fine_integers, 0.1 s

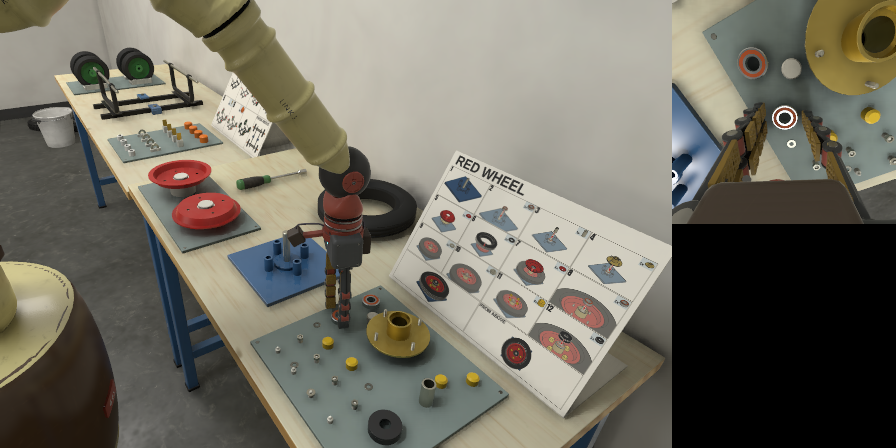R 611 70 28, 0 -1 -100, 0 -100 1, 45. Base. Camera 461 -579 612, 18 84 -52, 98 -19 3
61071,6993,2784,31285,-12,40,4510,0,0,0

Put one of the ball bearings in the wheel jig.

61073,6984,2780,31298,-15,45,2580,-14,13,1
